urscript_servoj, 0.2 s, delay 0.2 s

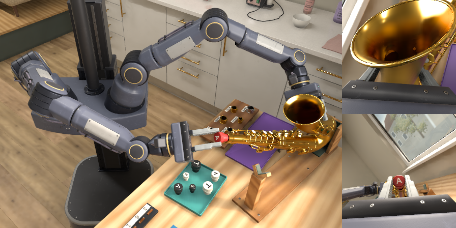R joints -32 87 34 47 92 37 69, 476 456 304, 4 97 23, 83 9 -55, 28. L joints 81 36 -2 56 55 59 35, 299 816 201, 75 19 -63, -31 -74 -59, 85. Torso joints 523. Camera 1093 316 927, -76 2 -65, 2 100 0
servoj([-0.5575, 1.5257, 0.5886, 0.8277, 1.5987, 0.6494, 1.2065]) # right
rq_move(189) # right
servoj([1.4220, 0.6349, -0.0270, 0.9698, 0.9573, 1.0361, 0.6154]) # left
rq_move(58) # left
set_torso([0.523])

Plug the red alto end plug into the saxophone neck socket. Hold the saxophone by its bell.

servoj([-0.5694, 1.5414, 0.5904, 0.8086, 1.5992, 0.6478, 1.2050]) # right
rq_move(255) # right
servoj([1.4296, 0.6273, -0.0237, 0.9728, 0.9671, 1.0473, 0.6156]) # left
rq_move(79) # left
